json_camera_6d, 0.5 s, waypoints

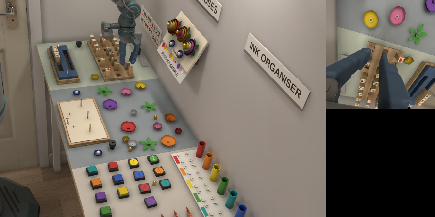R -167 -199 1756, -14 78 62, -92 12 -36, 26. Base. Camera 1886, 13 -77 -62
{"arm": {"position": [-0.167, -0.199, 1.756], "rotation": [0.356, 0.619, -0.700, -0.924, 0.121, -0.363], "gripper": 0.026}, "base": [0.000, 0.000, 0.000]}

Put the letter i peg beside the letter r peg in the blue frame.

{"arm": {"position": [-0.145, -0.187, 1.764], "rotation": [0.356, 0.616, -0.702, -0.926, 0.131, -0.355], "gripper": 0.026}, "base": [0.000, 0.000, 0.000]}
